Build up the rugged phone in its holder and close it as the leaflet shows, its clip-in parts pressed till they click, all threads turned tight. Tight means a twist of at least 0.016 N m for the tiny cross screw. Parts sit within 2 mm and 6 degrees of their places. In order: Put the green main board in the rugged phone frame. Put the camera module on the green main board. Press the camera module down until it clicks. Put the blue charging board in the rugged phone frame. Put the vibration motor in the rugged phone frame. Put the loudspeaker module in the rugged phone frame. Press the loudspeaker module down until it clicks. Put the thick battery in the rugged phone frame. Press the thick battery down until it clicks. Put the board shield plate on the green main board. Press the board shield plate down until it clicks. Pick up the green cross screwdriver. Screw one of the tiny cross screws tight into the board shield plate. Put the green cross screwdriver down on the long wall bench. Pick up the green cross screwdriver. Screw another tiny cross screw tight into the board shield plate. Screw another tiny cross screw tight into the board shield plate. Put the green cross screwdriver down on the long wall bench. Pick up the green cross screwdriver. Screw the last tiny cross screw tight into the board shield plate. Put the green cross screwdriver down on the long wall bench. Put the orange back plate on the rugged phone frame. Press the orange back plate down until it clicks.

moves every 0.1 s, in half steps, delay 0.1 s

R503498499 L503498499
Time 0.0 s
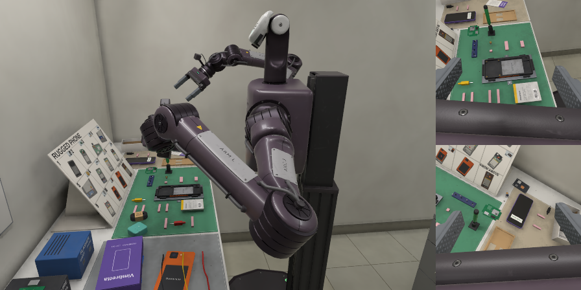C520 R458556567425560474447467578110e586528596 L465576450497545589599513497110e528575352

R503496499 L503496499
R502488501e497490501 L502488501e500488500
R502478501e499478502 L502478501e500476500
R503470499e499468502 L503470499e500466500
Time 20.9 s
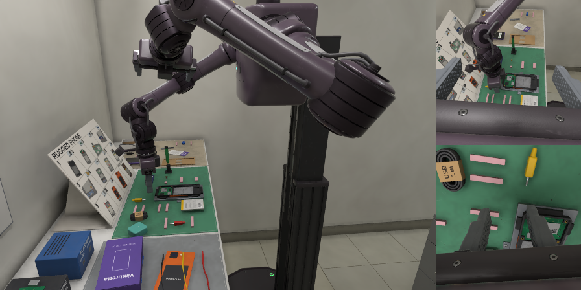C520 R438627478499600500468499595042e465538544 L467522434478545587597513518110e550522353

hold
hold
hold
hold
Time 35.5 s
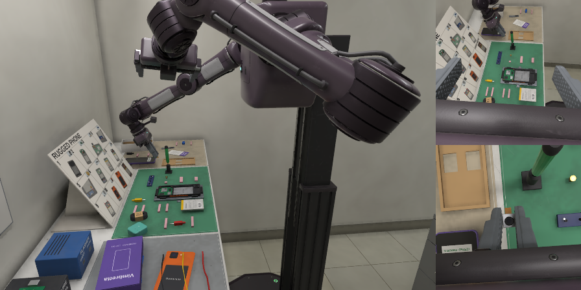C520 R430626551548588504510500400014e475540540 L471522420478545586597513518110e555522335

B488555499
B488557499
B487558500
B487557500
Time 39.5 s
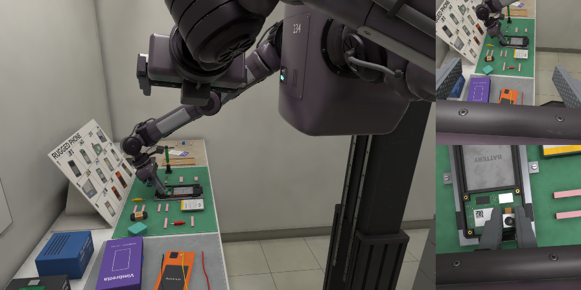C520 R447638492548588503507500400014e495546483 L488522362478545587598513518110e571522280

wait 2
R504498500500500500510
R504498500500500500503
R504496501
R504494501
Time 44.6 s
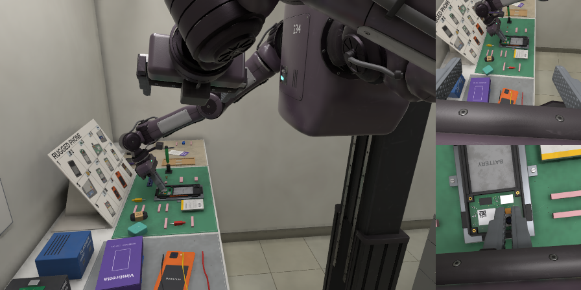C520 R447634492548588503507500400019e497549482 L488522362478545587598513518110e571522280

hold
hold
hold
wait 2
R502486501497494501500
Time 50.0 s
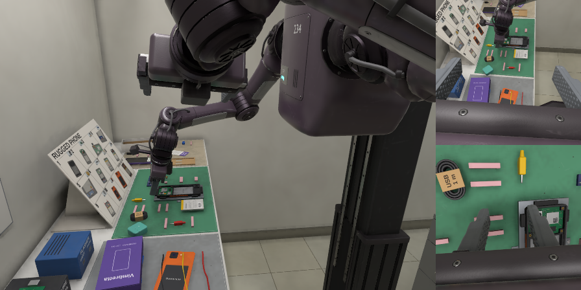C520 R442625473468592524480468593045e524556507 L488522362478545587598513518110e571522280

R505496491515466499500
R505496491515468501500
R505496491515468501500e497484514
R505496493515466499500
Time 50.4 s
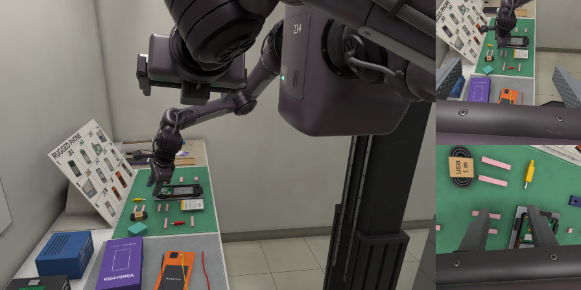C520 R443624471462589526457458580045e523552512 L488522362478545587598513518110e571522280

R505496491515466499500
R505496493517468500500
R505496493518468498500
R504498491518468498500
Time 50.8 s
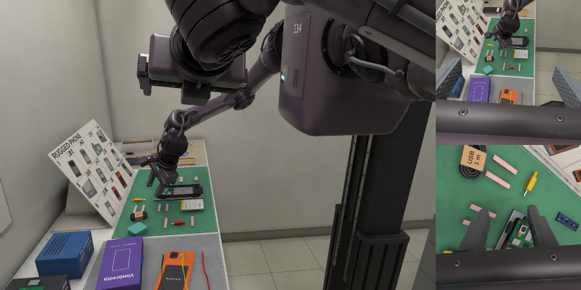C520 R443623469456586527438449560045e521548515 L488522362478545587598513518110e571522280

R504498491520470499500
R503498493520470497500
R503496493520470497500
R503496493520470499500
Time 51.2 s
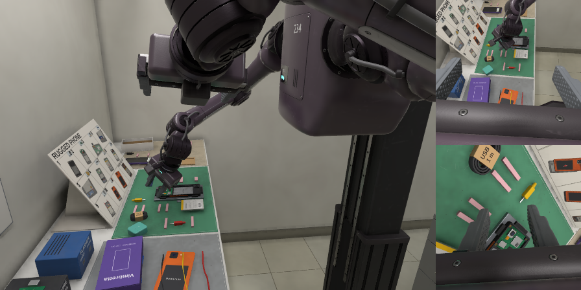C520 R444623467451582529425443535045e517544515 L488522362478545587598513518110e571522280

R503498493518472498500
R501498496513478499500
R501498498509486499500
R503498499504494500500
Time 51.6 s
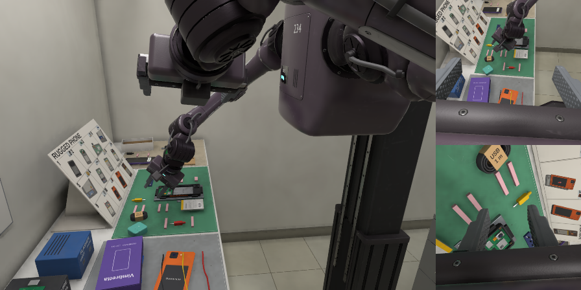C520 R444623465447580529421441517045e514541516 L488522362478545587598513518110e571522280

hold
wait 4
R499500502
hold
hold
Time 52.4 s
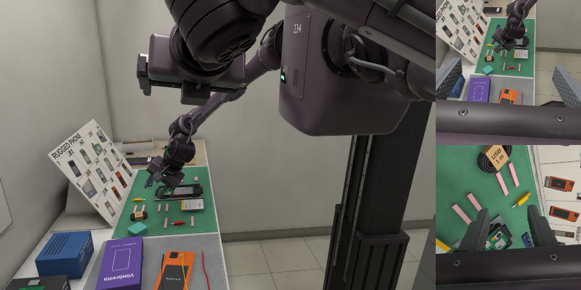C520 R443623465447580529420441515045e514541516 L488522362478545587598513518110e571522280

R502500501
hold
B500500501
B503497510
B508493527
B513489544
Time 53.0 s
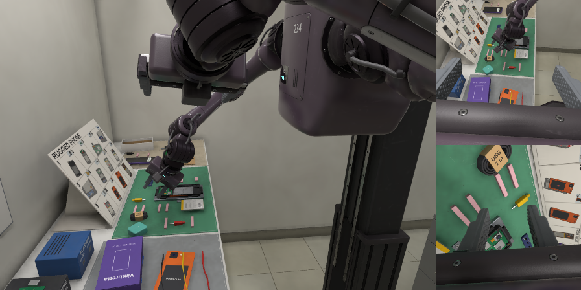C520 R442623463446579528420441513045e508541515 L489522361476545586597513520110e574522282

B517486555
B518485559
B517486557
B515488548
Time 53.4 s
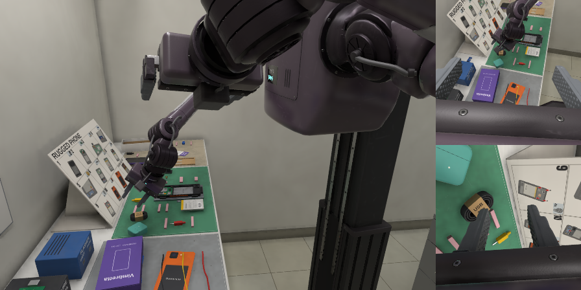C520 R426623445442580518419442499045e483541507 L489522353462545581592513536110e588522289

B510491534
B504496516
hold
hold
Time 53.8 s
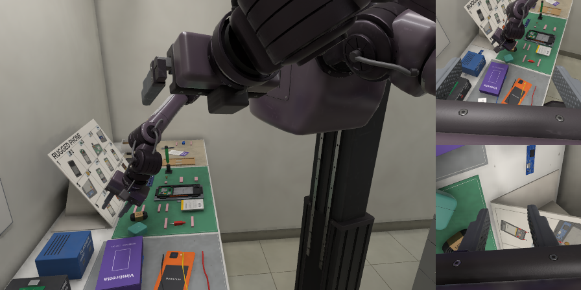C520 R419623435441580513419442492045e474541503 L491522349455545577589513544110e593522293

hold
hold
hold
hold
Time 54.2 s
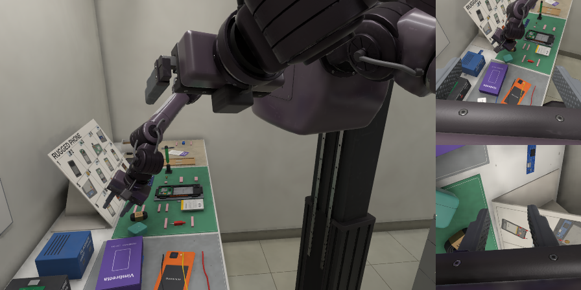C520 R420623435441580514419441493045e474541503 L491522349455545577589513544110e593522292

hold
hold
R484506496
R462514488
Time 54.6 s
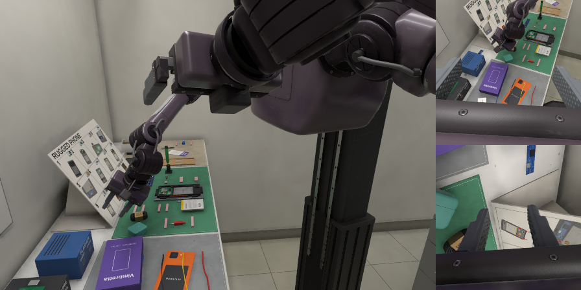C520 R420623435441580513419441493045e473541502 L491522349455545577589513544110e593522292

R441522480
R430528476
R430526480
R437522485
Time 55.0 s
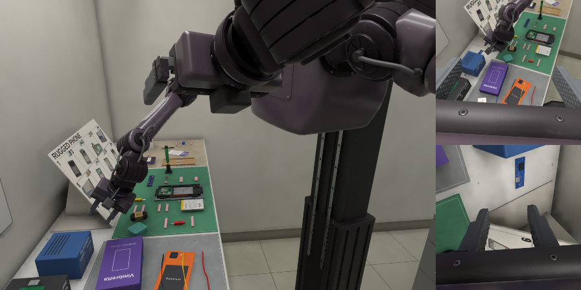C520 R406629431441580514419442493045e468542492 L491522349455545577589513544110e593522292

R445518494e477492459
R451516499e478490462
R459512502e483492466
R470512501e485490471
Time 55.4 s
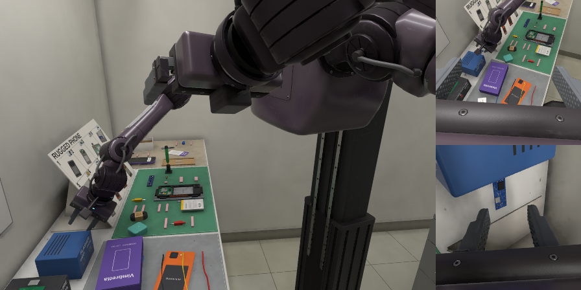C520 R393634429441580514419441493045e464541484 L491522349455545577589513544110e593522292

R482504502
hold
hold
hold
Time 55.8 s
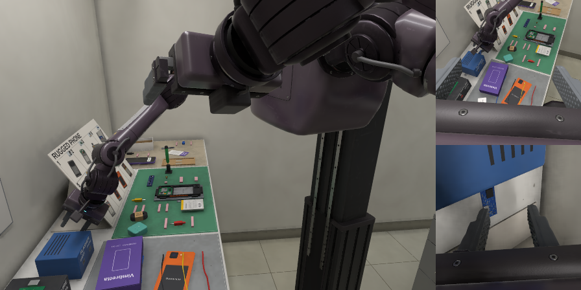C520 R390635429441580514419441493045e463540482 L491522349455545577589513544110e593522292

hold
hold
R501500503499500502460
R502500501499500502460
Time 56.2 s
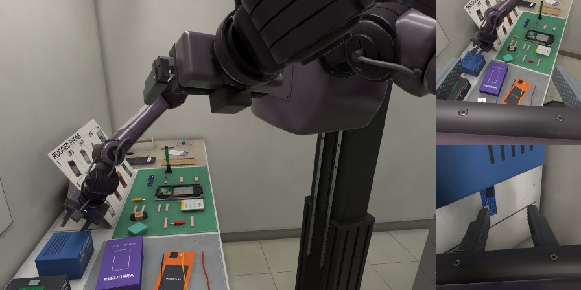C520 R390635429441579513420441493045e463540482 L491522349455545577589513544110e593522292

R502498501500500500460
R502498501500500500460
R501498503500500500472
hold
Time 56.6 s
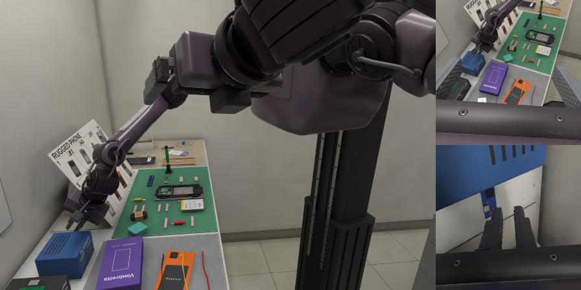C520 R390635429441579514420441493000e463540482 L491522349455545577589513544110e593522292

hold
hold
hold
hold
R492506499
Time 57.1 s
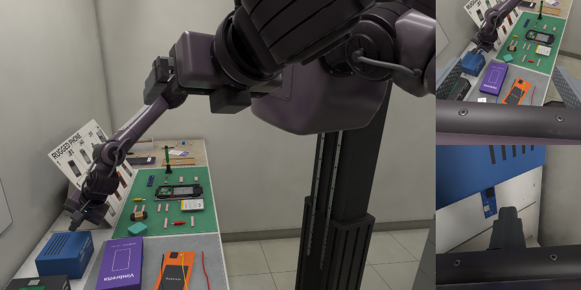C520 R390635429441579514420441493000e463540482 L491522349455545577589513544110e593522292

R482512497
R478514496500498500500
R480514497e494500470
R489514500e493498472
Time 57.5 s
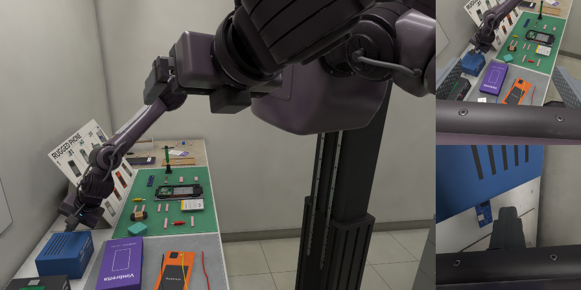C520 R386638428441579513419441492000e462541478 L491522349455545577589513544110e593522292

R497514501e498500478
R501514503e500504483
R504514501
R507508503
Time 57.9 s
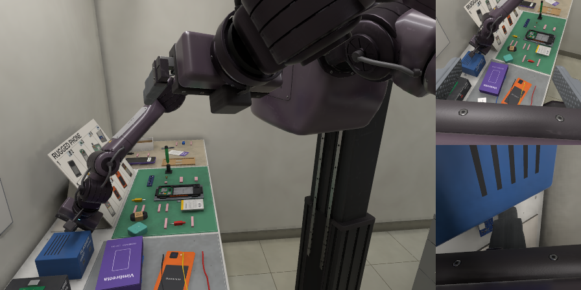C520 R384642428441579513420441492000e461541473 L491522349455545577589513544110e593522292

R513502500
R516498502
R518498503
R523500502
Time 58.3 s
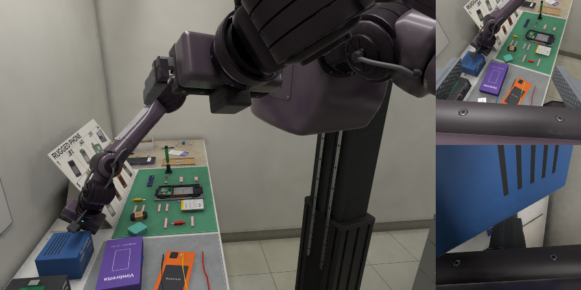C520 R387642428441579513420441492000e462541475 L491522349455545577589513544110e593522292

R527500502
R531502503
R533502504
R533502502
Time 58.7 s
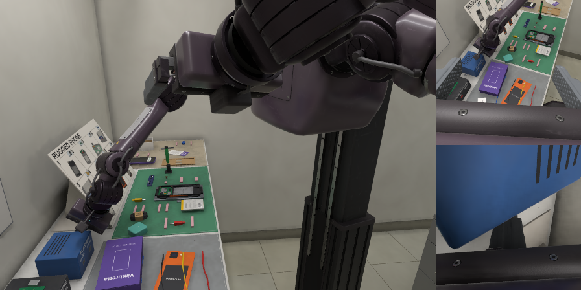C520 R394642428440579513420441492000e463541479 L491522349455545577589513544110e593522292

R533502502
R533500502
R531500503
R514494503
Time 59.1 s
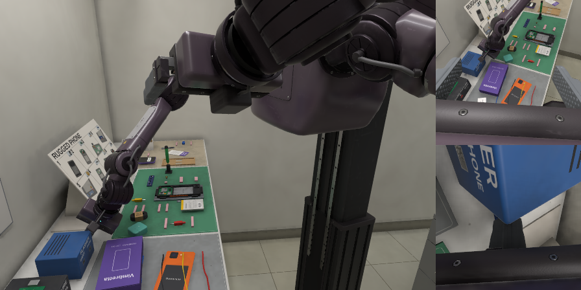C520 R400642428440579513420441492000e463541481 L491522349455545577589513544110e593522292

R501484503
R498464499
R504456501
R506470502
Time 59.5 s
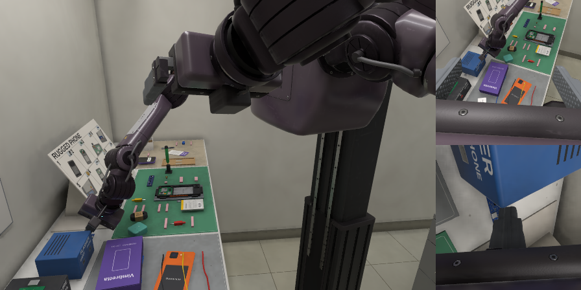C520 R401636428441579513420441492000e463539485 L491522349455545577589513544110e593522292

hold
hold
hold
hold
hold
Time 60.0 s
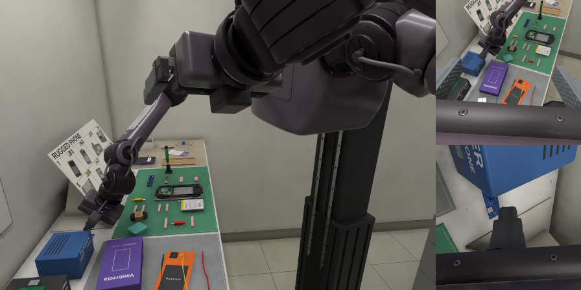C520 R401635428441579513420441492000e463539486 L491522349455545577589513544110e593522292

R501498503499500502540
R501498503499500502540
R501498503500500500540
R502498501500500500540
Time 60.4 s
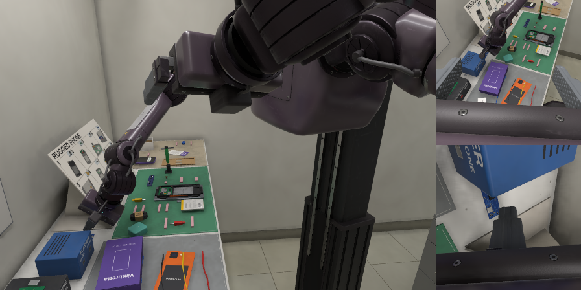C520 R401635428440579513420441492000e463539486 L491522349455545577589513544110e593522292

R502500501500500500540
R501500503500500500532
hold
hold
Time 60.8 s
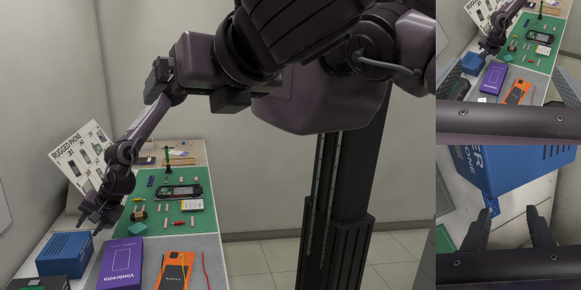C520 R401635428440579513420441492045e463539486 L491522349455545577589513544110e593522292

hold
hold
R504482501496504500500
R507466503490508503497
R511468504485516505500
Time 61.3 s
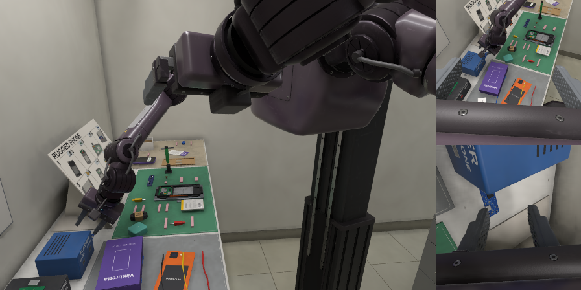C520 R402631428440579512420440496045e463538488 L491522349455545577589513544110e593522292

R516476508481522506500
R516480508476526506500
R515482506476526506497
R511484504476526508500
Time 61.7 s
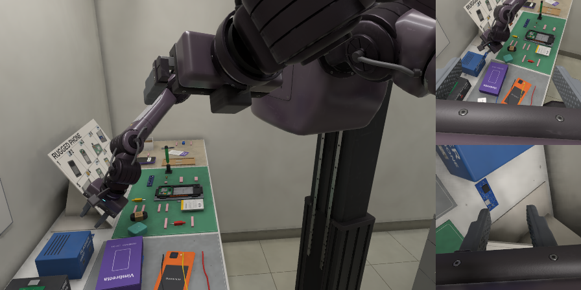C520 R405626429439578511425438521039e466538494 L491522349455545577589513544110e593522292

R510484502476526508500
R510486502476526506500
R510486502474524505496
R507486503474524505500
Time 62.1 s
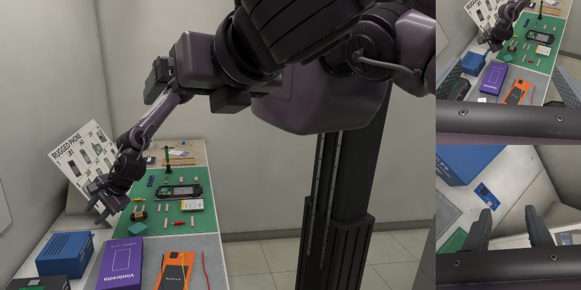C520 R407623429437577508435441547035e469539498 L491522349455545577589513544110e593522292

R508488501474524505500
R508490501474524505500
R506490500473524505496
R504492500473524503500
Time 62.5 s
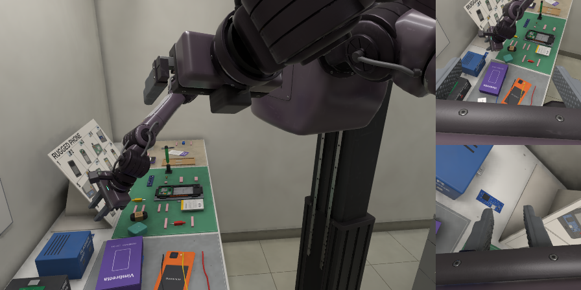C520 R408621429435576505448451570031e472540502 L491522349455545577589513544110e593522292

R503494499473524503500
R502496501473524503500e516512508
R500498500472522500497
R497504501472522500500
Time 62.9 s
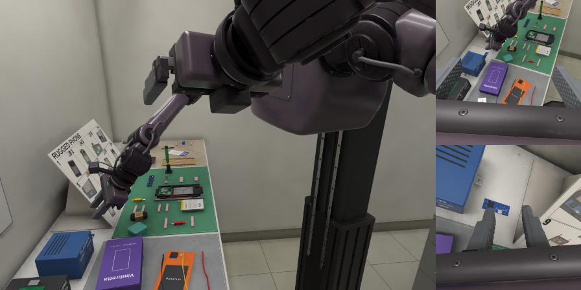C520 R408621429435576502461464585028e475541504 L491522349455545577589513544110e593522292

R490508503472522500500
R486516503471520498500
R481526506471520498500
R476540506474520497500
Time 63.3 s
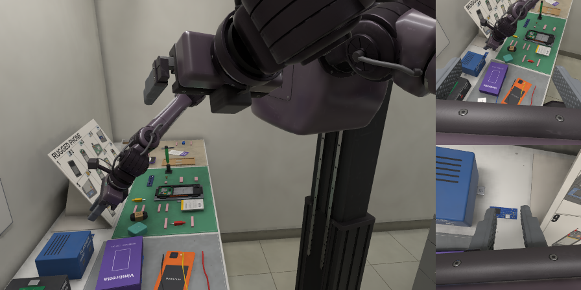C520 R406623429435576496476485596028e477543505 L491522349455545577589513544110e593522292

R474550507475518497500
R483550506484510498500
R494540504
R499520502
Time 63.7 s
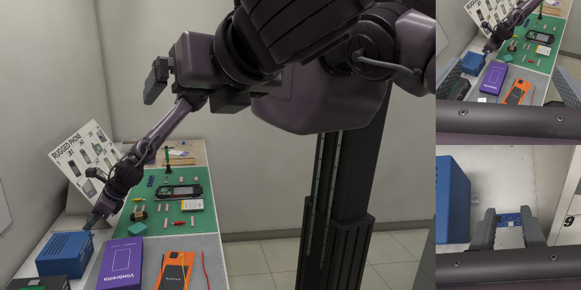C520 R401634430436577491487500599028e479547502 L491522349455545577589513544110e593522292

R502506501500500500500
hold
R501498503
R501498503
hold
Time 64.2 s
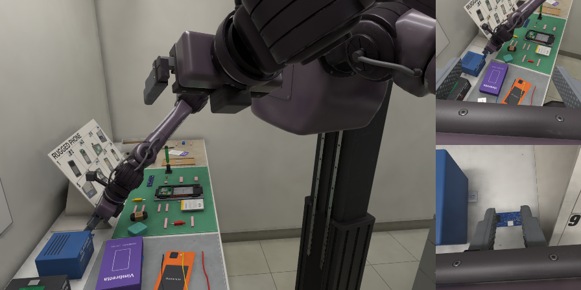C520 R401636430436577491486500599028e479548501 L491522349455545577589513544110e593522292

R502500501500500500490
R501512503
R499524502500500500487
R499528502
R501524503499500502500
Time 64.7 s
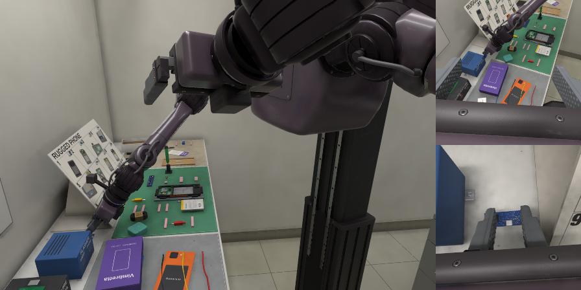C520 R401639430436577491486500599024e479549499 L491522349455545577589513544110e593522292

R503514503
hold
hold
R502498501500500500497
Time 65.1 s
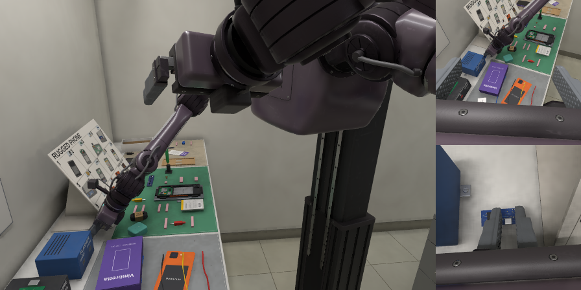C520 R401643431436576491486500599015e479551498 L491522349455545577589513544110e593522292

R502498501500500500496
hold
hold
R500500500500500500497
hold
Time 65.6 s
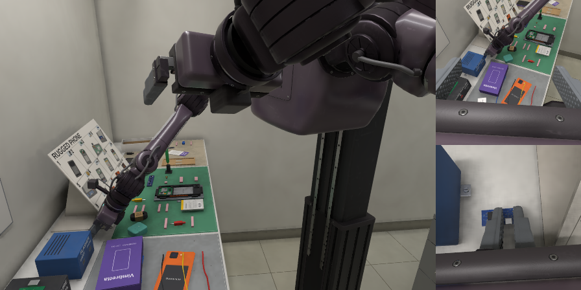C520 R400642430436576491486500599008e479551498 L491522349455545577589513544110e593522292

R501500503
hold
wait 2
R507476503
R518454504
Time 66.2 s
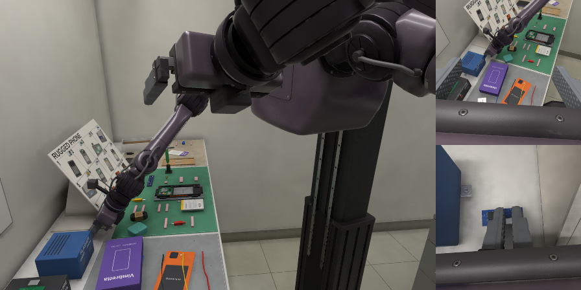C520 R401641431436576491486500599008e479550499 L491522349455545577589513544110e593522292

R543448510498502499500
R575454517
R588462527
R594474535501502498500
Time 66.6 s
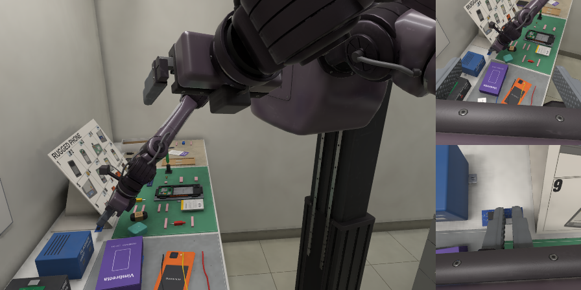C520 R415630434436577491487501599008e483543511 L491522349455545577589513544110e593522292

R591484547
R587490558
R582498567498502499500
R577504574
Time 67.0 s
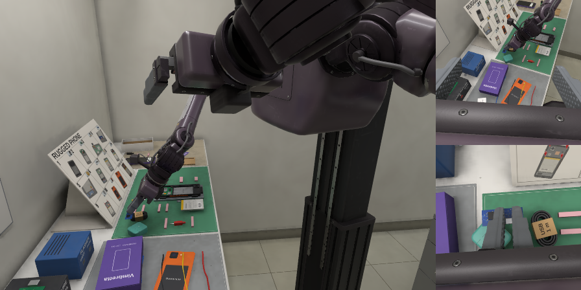C520 R434628446437577492489501599008e489534522 L491522349455545577589513544110e593522292

R571506580
R567506583
R567506583500502500500
R567506583
